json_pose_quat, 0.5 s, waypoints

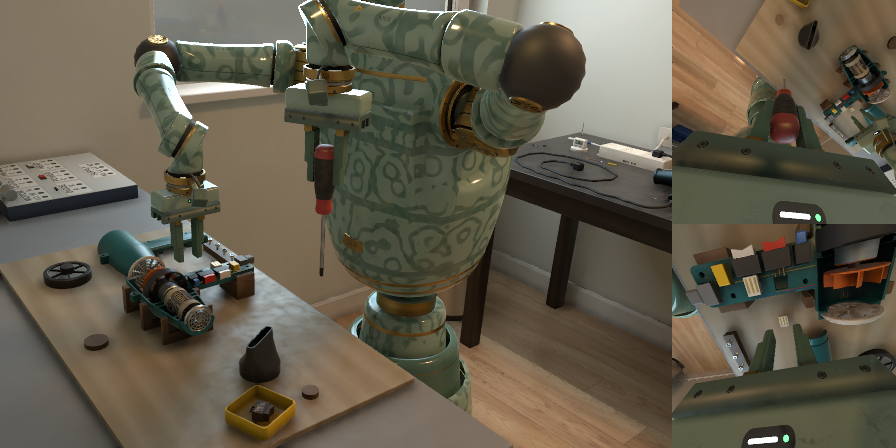R 440 -118 76, 0 0 -100, 100 6 0, 26. L 359 176 291, 0 0 -100, 50 -86 0, 29. Base. Camera 913 911 586, -57 -73 -37, -80 60 4
{"right": {"position": [0.440, -0.118, 0.076], "rotation": [0.002, 0.684, 0.729, 0.001], "gripper": 0.026}, "left": {"position": [0.359, 0.176, 0.291], "rotation": [0.001, 0.965, 0.261, 0.000], "gripper": 0.029}, "base": [0.000, 0.000, 0.000]}

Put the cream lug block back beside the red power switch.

{"right": {"position": [0.441, -0.120, 0.032], "rotation": [0.002, 0.698, 0.716, 0.000]}, "left": {"gripper": 0.001}}
